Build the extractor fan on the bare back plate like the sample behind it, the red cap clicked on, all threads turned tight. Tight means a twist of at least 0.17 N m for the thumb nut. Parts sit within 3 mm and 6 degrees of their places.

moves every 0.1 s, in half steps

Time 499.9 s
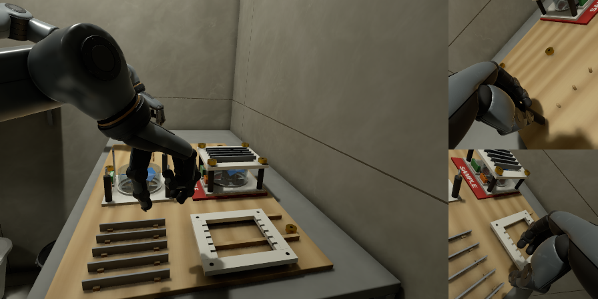C519 R481551341500600501575500566038t517520624i526574625m506574624r487540566e409520254 L434562495499600499400500503006t517464623i525442625m506442625r487460561e331480475

L491444412500528500500t501489497
L489456404500530500500t501487496i499507498m500507497r500499497e475480495
L488466398500530500500t502485495i499507497
L489470395498530501500i499508497m500508496r500499499
L489474395498532501500t502485495r500499499
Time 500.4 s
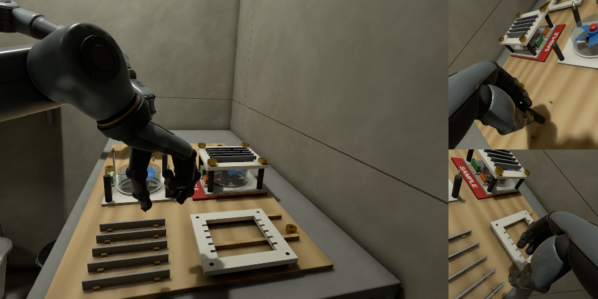C519 R481551341500600501575500566038t517520624i526574625m506574624r487540566e409520254 L431550469500600500405500530006t517464623i524442624m506442625r487459557e324475474

L489476395498532501500r500498499
L489478395500530500500
L488480394500530500500
L488484394498532501500t501490497i500505498m500505498
L488488394498532501500e526492498
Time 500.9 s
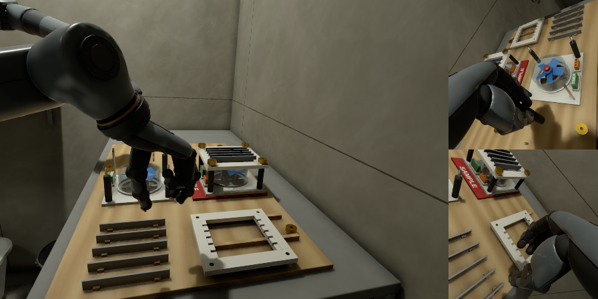C519 R481551341500600501575500566038t517520624i526574625m506574624r487540566e409520254 L428544440500600500418500557006t517464623i524442624m506442624r486457556e325474473

L491492403498526501500t501489497i500506498e529488496
L492496419498520501500
L494504449500512500500
L496510479i500505498
L497508495
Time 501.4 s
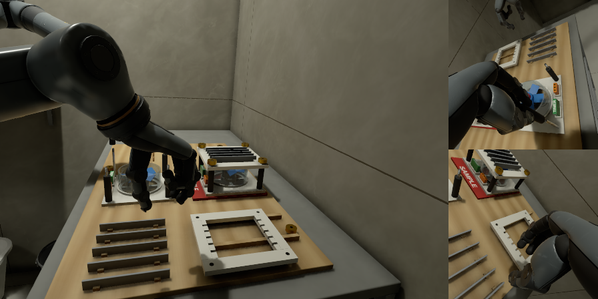C519 R481551341500600501575500566038t517520624i526574625m506574624r487540566e409520254 L427544422499600500428499569006t517465624i524442624m506442624r486457556e331473473

L500504500
hold
hold
hold
L500502500499500498500
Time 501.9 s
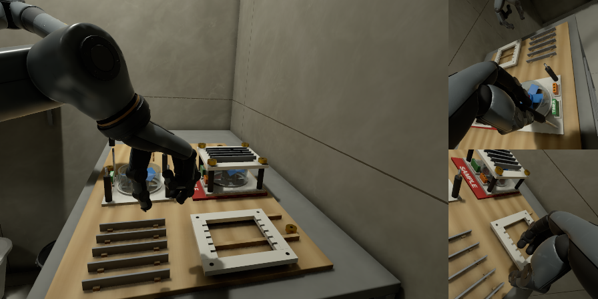C519 R481551341500600501575500566038t517520624i526574625m506574624r487540566e409520254 L427545422499600500428500569006t517464624i525442624m506442625r486457556e331473473

L500506500500502496500
L498508501500500496500
L499508503500500496500
L500508500
L500508500
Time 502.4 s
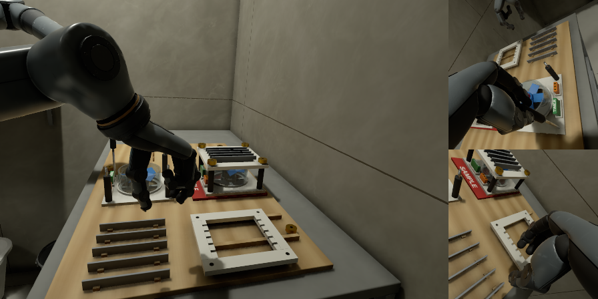C519 R481551341500600501575500566038t517520624i526574625m506574624r487540566e409520254 L427547422503600500428502569006t517464624i525442624m506442625r486457556e330473473

L500508500
L500506500
L500506500
L499508498
hold
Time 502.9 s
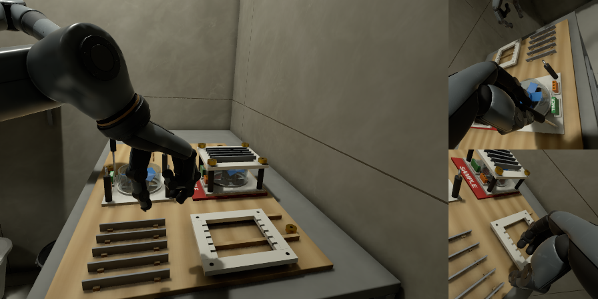C519 R481551341500600501575500566038t517520624i526574625m506574624r487540566e409520254 L427549422503600500428502569006t517464624i525442624m506442625r486457556e331474473

hold
hold
L501524502
L501550502
L501566502i500506498
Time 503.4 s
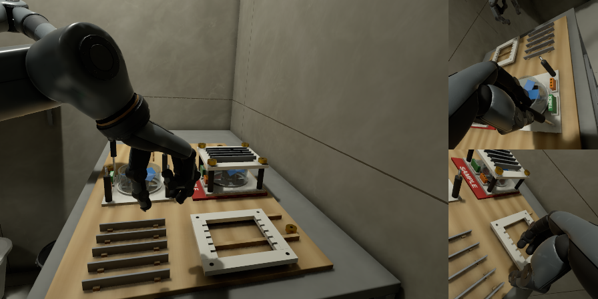C519 R481551341500600501575500566038t517520624i526574625m506574624r487540566e409520254 L427553422503600500428502569006t517464624i525442624m506442625r486457556e333475473

L501570502
L500560500
L500546500t500492497i500504499m500504498e518510500
L500526500t500497499i500501499m500501499
L501508502t500501500i500499500m500499500
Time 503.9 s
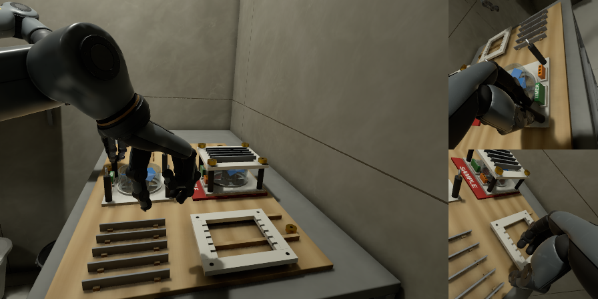C519 R481551341500600501575500566038t517520624i526574625m506574624r487540566e409520254 L427568422503600499428502569007t517465624i525442624m506442624r486457556e338479474

Lt500501500m500498500
L500500500t500502500i500498500m500498500
Lt500502500i500498500m500498500
L500498500t500506500i501494500m500494500r500501502
L500492500i501493500r500501505
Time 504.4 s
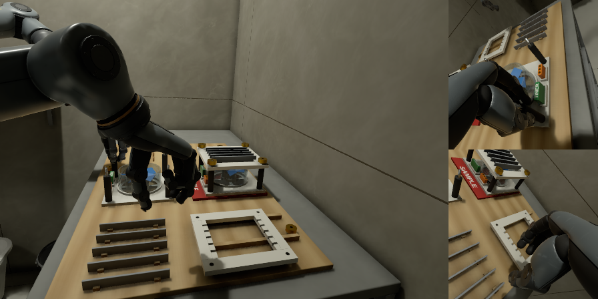C519 R481551341500600501575500566038t517520624i526574625m506574624r487540566e409520254 L427569422503600500428502569012t517468624i525439624m506439624r486457556e338479474

L500484500i500496500r500501505
L499472498r500501505
L499462498r500501505
L500450500r500501505
L500442500
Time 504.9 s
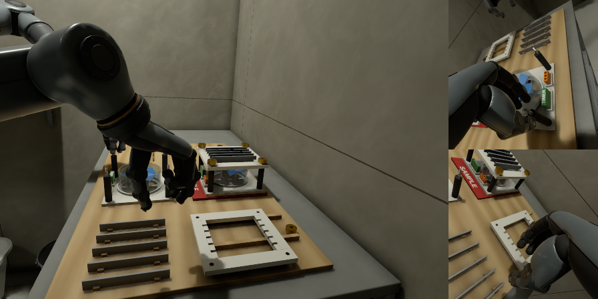C519 R481551341500600501575500566038t517520624i526574625m506574624r487540566e409520254 L427560422503600500428502569022t517472624i525434624m506434624r487459565e335477474

L498448501
L500462500
L500482500
hold
hold
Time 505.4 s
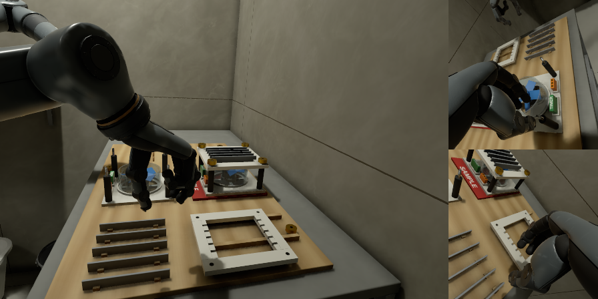C519 R481551341500600501575500566038t517520624i526574625m506574624r487540566e409520254 L427552422503600500428502569022t517472624i525434624m506434624r487459566e332475473

hold
B504500500
B517500500
B533500500
B544500500
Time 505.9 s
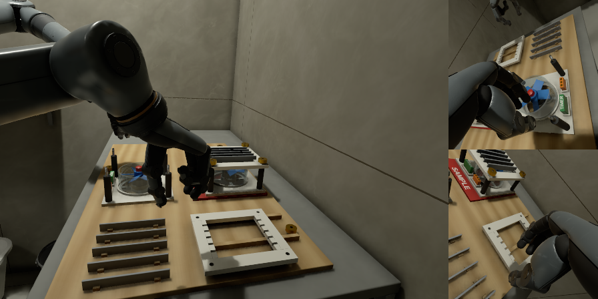C519 R486550343501600501575499566038t517520624i526574625m506574624r487540566e416520256 L432551424504600500428503569022t517472624i525434624m506434624r487459566e339475475

B548500500
B544500500
L495496498 B532500500
B515500500
hold
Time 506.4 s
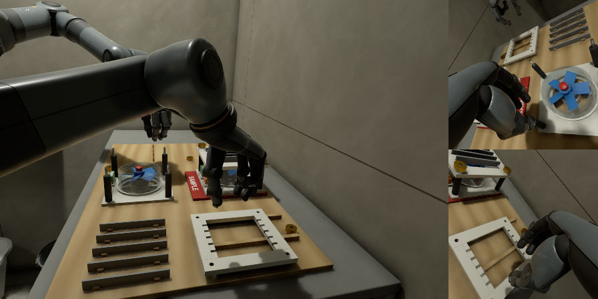C519 R508552349499600500575500566038t517520624i526574625m506574624r487540566e435520262 L454552430502600499428502569022t517472624i525434624m506434624r487459566e358475481

hold
hold
hold
hold
hold
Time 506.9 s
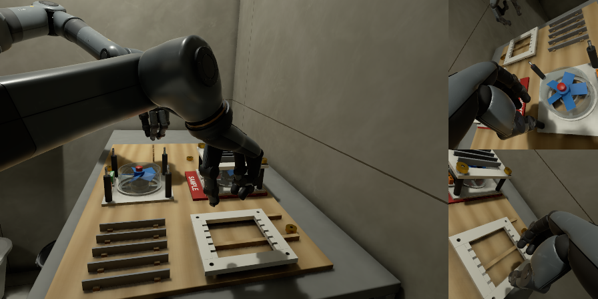C519 R507552349500600501575500566038t517520624i526574625m506574624r487540566e435520262 L453552429503600500428502569022t517472624i525434624m506434624r487459566e357475481

hold
R512498492500492500500 L507494519500496500500t500502500i500498500m500498500
R528502484500480500500 L523494540500492500500t500504500i500496500m500496500
R532512484500460500500 L535498560500482500500m500496500
R528522485500440500500 L541504571501472502500
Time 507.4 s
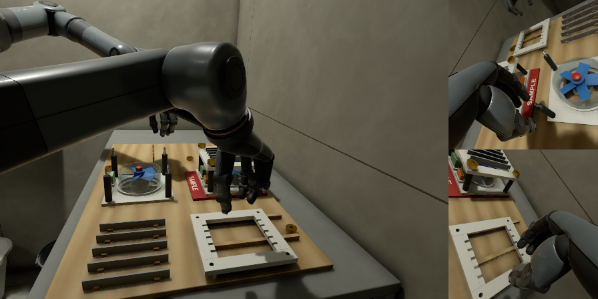C519 R512553345500600500558500582038t517520624i526574625m506574624r487540566e436519263 L458551439503600500421502561029t517476624i526430624m506431624r487459566e357475481

R524524485500432500500 L541504576501466502500
R520526487500432500500 L540506578500464500500
R519530488501432497500 L540508578500466500500
R516532492501430497500 L542508577500466500500
R512534494500432500500 L543508575500466500500e523502497
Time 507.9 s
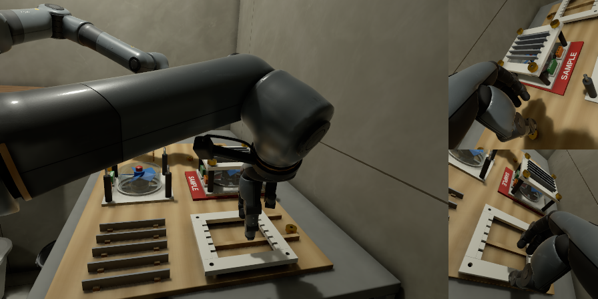C519 R517561342501600501496499600038t517520624i526574625m506574624r487540566e443519274 L469553461501600500405501532030t517476624i526430624m506430624r487459566e361477481

R508536494500436500500 L542510577500466500500e529502496
R504534495499460498500 L542510577502466499500
R502528499499486498500 L542512577502464499500
R499516498 L542512577500464500500
L541514576500466500500
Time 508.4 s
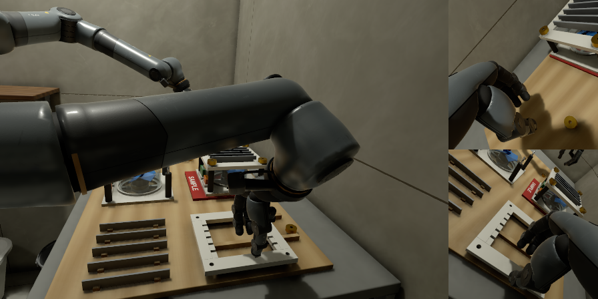C519 R518568342501600501472499596038t517520624i526574625m506574624r487540566e448519285 L481557482500600500400500499030t517476624i526430624m506430624r487459566e370479480

R501502497 L542514573500466500500
L541518576500466500500
L541520576502466499500e552518483
L543520575502466499500
L542522573502466499500
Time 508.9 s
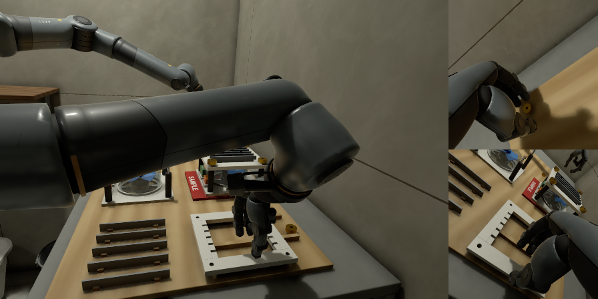C519 R518568342501600501472499596038t517520624i526574625m506574624r487540566e447520285 L492562503500600500405500468030t517476624i526430624m506430624r487459566e384485476

L538530570500466500500
L534538561500470500500
L525544545500478500500
L515534524502488499500
L504520507
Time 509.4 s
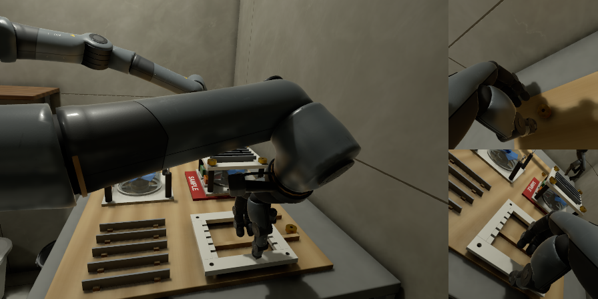C519 R519569342501600501472499596038t517520624i526574625m506574624r487540566e447520285 L499571515500600499414499449030t517476624i526430624m506430624r487459566e399498467

L500508500
R498498501
hold
hold
R502520499
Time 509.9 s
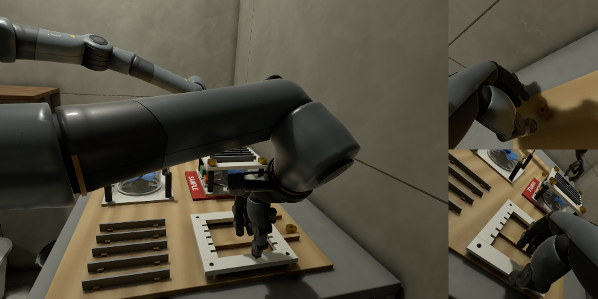C519 R519568342501600501472499596038t517520624i526574625m506574624r487540566e447520285 L499572515500600500414500449030t517476624i526430624m506430624r487459566e399499467

R502540499
R500548500
R500544500t500503500i500497500m500498500
R501528502t500506500i499495500m500495500
R500510500i499495500
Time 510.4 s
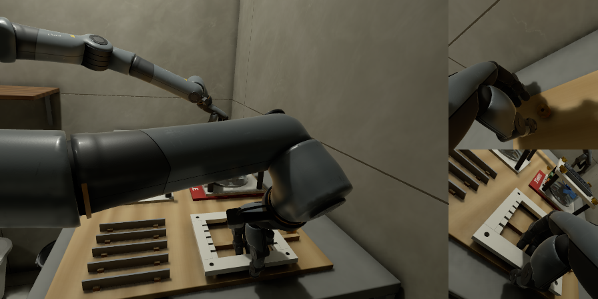C519 R519579342501600501472499596031t517523624i526571625m506571624r487540566e447523288 L499572515500600500414500449030t517476624i526430624m506430624r487459566e399499467

Rt500505500i499494500m500495500
Rt500504500i499494500m500495500
Rt500504500i499494500m500495500
Rt500499500i500499500m500495500
Rt502516495i499492497m500494497r500500499
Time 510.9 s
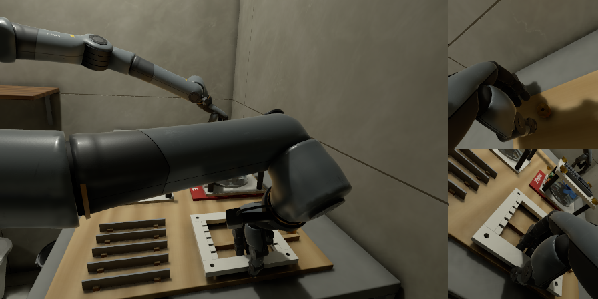C519 R519579342501600501472499596024t516525624i525566625m506565625r487540566e447523288 L499572515500600500414500449030t517476624i526430624m506430624r487459566e399499467

Rt504533487i499484494m500487494r500500497
Rt506545478i498478491m500481490
R500500500r500500497
Ri498477491m500480490r500500497
Rr500500497
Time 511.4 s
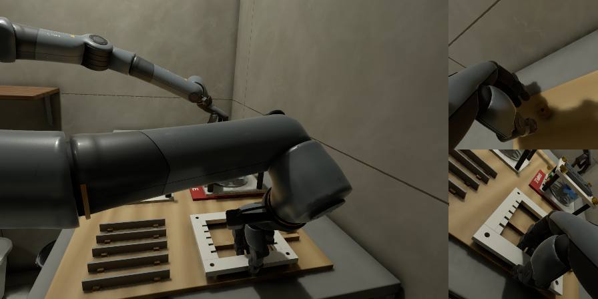C519 R519579342501600501472499596020t516529623i525565624m506565624r487540563e447523288 L499572515500600500414500449030t517476624i526430624m506430624r487459566e399499467

R500496500r500500497
R498476501
R496452502r500501497
R490432507
R480424517
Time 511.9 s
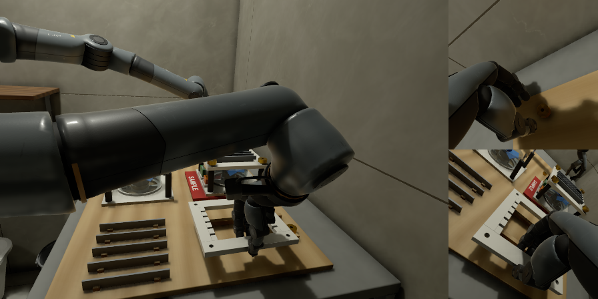C519 R517568343501600501472500596020t516529623i525565625m506566624r487541558e447521285 L499572515500600500414500449030t517476624i526430624m506430624r487459566e399499467

R466428526501500502500i498476491r500501499e496482471
R456438536e491486469
R448448543503500501500
R442458545m500479490r500501499
R439468547503498501500
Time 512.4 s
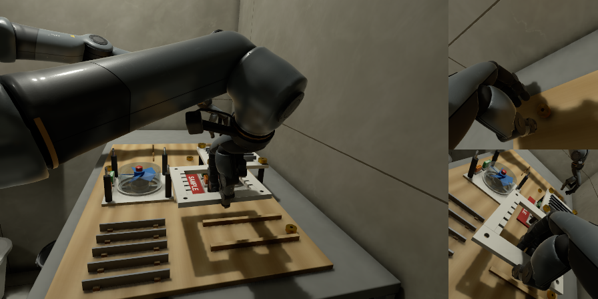C519 R505554352501600501472499596020t516529623i525565625m506566624r487542557e445519277 L499572515500600500414500449030t517476624i526430624m506430624r487459566e399499467

R436474551
R434482552503500501500
R433486553
R433490553504500503500
R434494552
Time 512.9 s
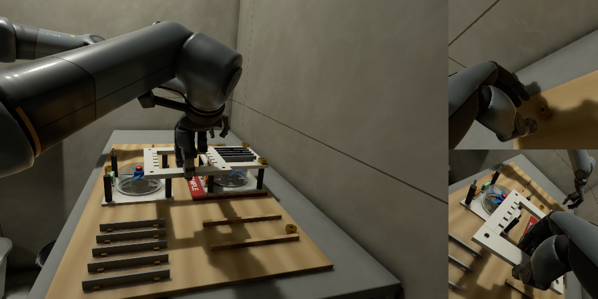C519 R485550368500600503472497596020t515529623i525565625m506566624r486543557e443521275 L499572515500600500414500449030t517476624i526430624m506430624r487459566e399499466

R433496554503498501500e499506503
R433498554
R433500553t508541479
R433504553503500501500
R433508553504500500500
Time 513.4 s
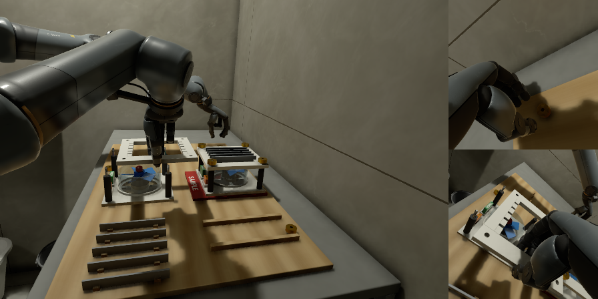C519 R466550382500600504471496596020t516529623i525565625m506566624r486543557e443524278 L499572515500600500414500449030t517476624i526430624m506430624r487459566e399499467

R433510550
R437514548
R447516541
R466516526
R487512509
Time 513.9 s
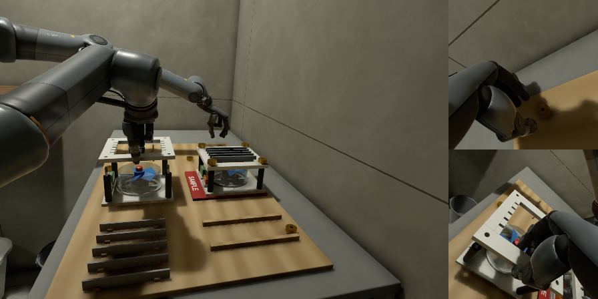C519 R453554393500600505471495596020t516529623i525566625m506566624r486543557e444528283 L499572515500600500414500449030t517476624i526430624m506430624r487459566e399499467

R498508501
R500502500503500501500
hold
hold
R499500498
R499504498
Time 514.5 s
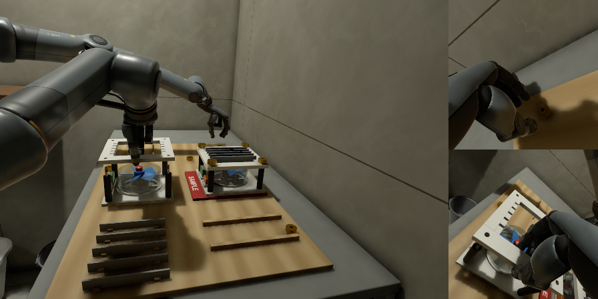C519 R453555393500600506471494596020t516529623i525565625m506566624r486543557e443529283 L499572515500600500414500449030t517476624i526430624m506430624r487459566e399499467

R499506498
R500508500499500503500
R500508500
R500508500
R499508498500500500500
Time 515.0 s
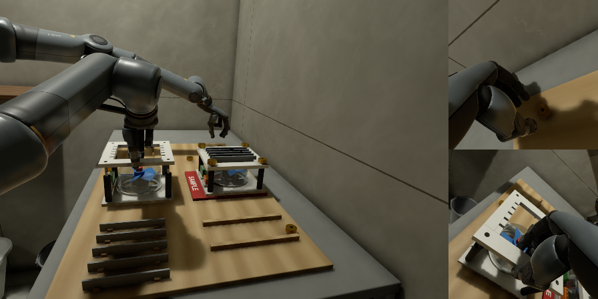C519 R453557393498600505471495596020t516529623i525565625m506566624r486543557e443529283 L499572515500600500414500449030t517476624i526430624m506430624r487459566e399499467

R499508498
R500508500
R500510500
R498510501
R498510501
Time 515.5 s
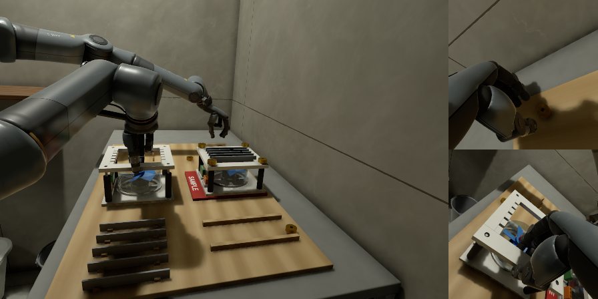C519 R453560393499600505471495596020t516529623i525566625m506566624r486543557e442530283 L499572515500600500414500449030t517476624i526430624m506430624r487459566e399499467

R499510498
R499510498
R500510500
R498510501
R498508501
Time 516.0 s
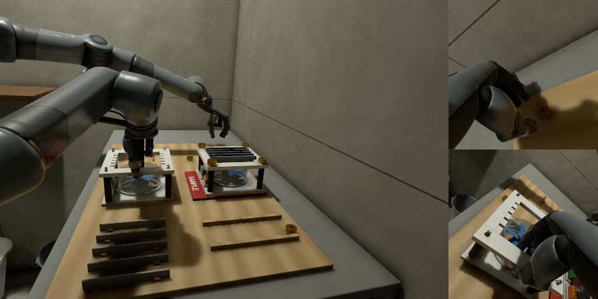C519 R453563393498600505471495596020t516529623i525565625m506566624r486543557e442532283 L499572515500600500414500449030t517476624i526430624m506430624r487459566e399499467

R500504500
hold
hold
R500504500t506532487i498481493m500484493 L499492498500492500500
Rt502511497i499493498m500494498 L498484496500482500500
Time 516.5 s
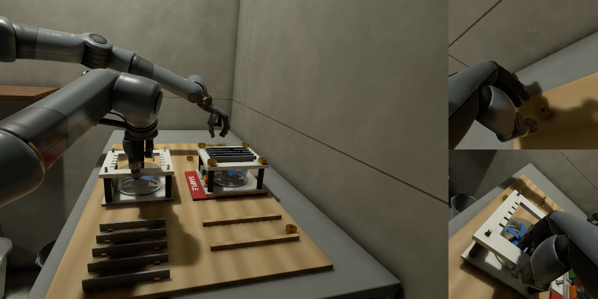C519 R453564393499600505471495596020t517529623i525566625m506566624r486543557e441532283 L499571515500600500416500445030t517476624i526430624m506430624r487459566e399498467

Rt500499500i500501500m500501500 L498486496500472500500
Ri500501500 L499496498500468500500e505484493
Rt500499500i500502500m500502500 L499510498500474500500
Rt500499500i500502500m500502500 L501514497500484500500
Rt500494500i500505500m500505500r500499502 L499512498
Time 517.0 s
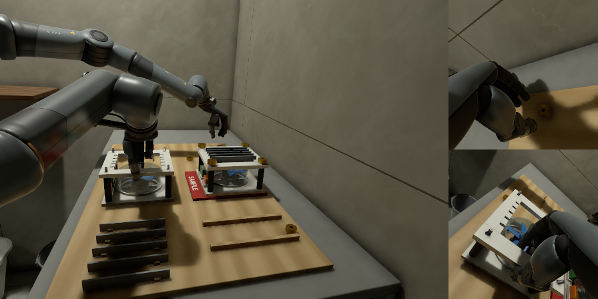C519 R453564393498600505471495596026t516526623i525569625m506569625r486543557e441532283 L498572514500600500430500429030t517476624i526430624m506430624r487459566e400495466

R500498500t500491500i501507500m500508500r500499505
R500492500t500493500i500505499m500506500r500499505 L498500501
R501482497t500497500m500502500r500499505
R502468495r500499505
R507458487500502500500r500499505
